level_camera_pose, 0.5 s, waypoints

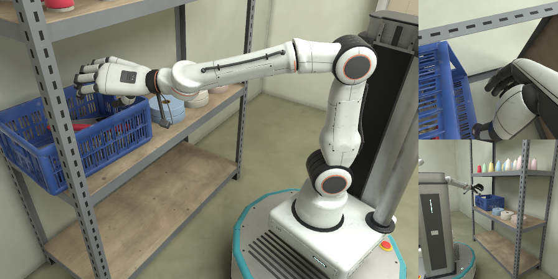R -316 456 880, -60 58 55, -80 -51 -33, 80, tips 21 16 176, 30 117 178, 6 117 178, -18 118 173, -39 121 155. Camera 1294, 1 56 83, 100 -2 0
R421614470440558555420449467080t500500500i500500500m500500500r500500500l500500500

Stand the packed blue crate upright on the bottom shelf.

R426616466444559559426433497080t500501500
